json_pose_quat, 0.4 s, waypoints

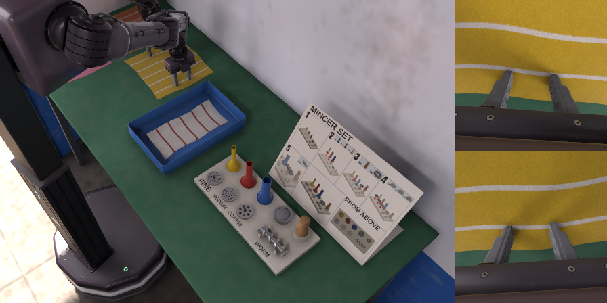R 521 -26 14, 1 0 -100, 97 -25 1, 48. L 578 183 13, 0 0 -100, -97 26 0, 49. Base. Camera -347 -1009 1267, 45 39 -80, 64 -77 -1
{"right": {"position": [0.521, -0.026, 0.014], "rotation": [0.002, 0.792, 0.610, 0.002], "gripper": 0.048}, "left": {"position": [0.578, 0.183, 0.013], "rotation": [0.002, -0.610, 0.792, 0.001], "gripper": 0.049}, "base": [0.000, 0.000, 0.000]}

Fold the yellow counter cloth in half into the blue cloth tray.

{"right": {"position": [0.520, -0.026, 0.011], "rotation": [0.000, 0.789, 0.615, 0.002]}, "left": {"position": [0.576, 0.183, 0.009], "rotation": [-0.001, -0.614, 0.789, 0.001], "gripper": 0.047}}
